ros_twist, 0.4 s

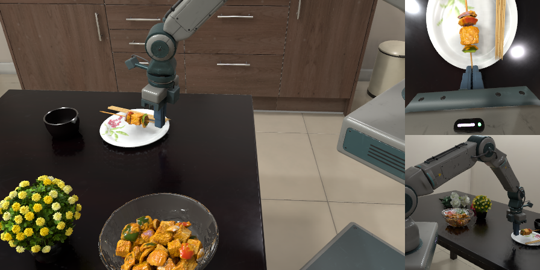R 567 403 53, 11 4 -99, 44 -90 1, 2. Camera -135 858 580, 63 -54 -57, -66 -75 -1

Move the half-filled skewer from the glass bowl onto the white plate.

twist: {linear: {x: 0.000, y: 0.004, z: -0.037}, angular: {x: 0.00, y: 0.00, z: 0.00}}
gripper: {position: 0.000}
